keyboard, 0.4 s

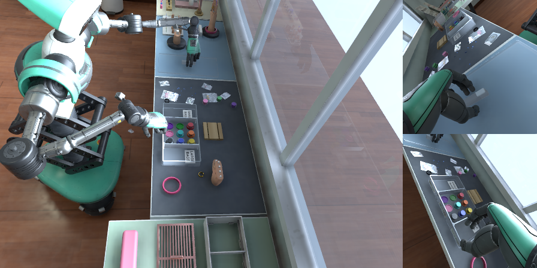R -62 898 700, 0 100 1, 78 0 62, 30, tips 16 24 124, 23 69 125, 6 70 125, -10 40 66, -21 39 60. L 74 1038 1341, 0 100 -1, -8 1 100, 30, tips 15 -24 125, 24 -69 125, 6 -69 125, -10 -40 62, -21 -40 56. Base. Camera 1827, 11 78 62, 99 -14 0

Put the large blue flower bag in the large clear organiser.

L> a13 r38 w7 q2 ring 0 0 2 little 0 1 1
